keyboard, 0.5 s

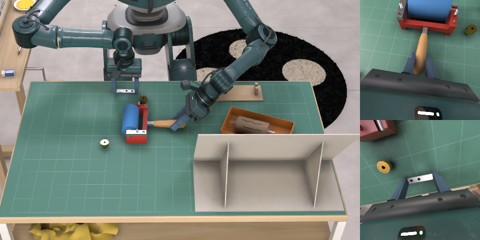R -163 1332 1540, -1 100 -1, -100 -1 0, 61. L 4 1325 1373, -68 72 -14, -1 18 98, 25. Base. Camera 1344, 1 69 72, 100 -2 0

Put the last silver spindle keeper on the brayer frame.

R> r24 x10 L> x25
